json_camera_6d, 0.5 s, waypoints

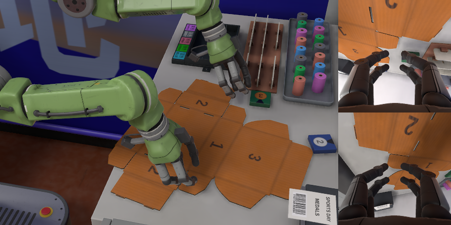R 36 126 1019, 41 62 67, 14 -76 63, 26, tips 18 -21 147, 18 21 147, -18 21 147, -18 -21 147. L 185 -65 1245, 43 85 30, 31 -45 84, 26, tips 18 21 146, 18 -20 147, -18 -20 147, -18 20 147. Base. Camera 805, -1 -77 -63
{"right": {"position": [0.036, 0.126, 1.019], "rotation": [-0.902, 0.166, 0.399, 0.138, -0.764, 0.630], "gripper": 0.026, "thumb": [0.018, -0.021, 0.147], "index": [0.018, 0.021, 0.147], "middle": [-0.018, 0.021, 0.147], "ring": [-0.018, -0.021, 0.147]}, "left": {"position": [0.185, -0.065, 1.245], "rotation": [-0.845, 0.270, 0.461, 0.311, -0.454, 0.835], "gripper": 0.026, "thumb": [0.018, 0.021, 0.146], "index": [0.018, -0.020, 0.147], "middle": [-0.018, -0.020, 0.147], "ring": [-0.018, 0.020, 0.147]}, "base": [0.000, 0.000, 0.000]}

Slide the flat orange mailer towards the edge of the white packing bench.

{"right": {"position": [0.036, 0.128, 1.021], "rotation": [-0.904, 0.158, 0.397, 0.143, -0.763, 0.630], "gripper": 0.026, "thumb": [0.018, -0.021, 0.147], "index": [0.018, 0.021, 0.147], "middle": [-0.018, 0.021, 0.147], "ring": [-0.018, -0.021, 0.147]}, "left": {"position": [0.186, -0.062, 1.248], "rotation": [-0.846, 0.269, 0.461, 0.311, -0.454, 0.835], "gripper": 0.026, "thumb": [0.018, 0.021, 0.146], "index": [0.018, -0.020, 0.146], "middle": [-0.018, -0.020, 0.146], "ring": [-0.018, 0.020, 0.146]}, "base": [0.000, 0.000, 0.000]}
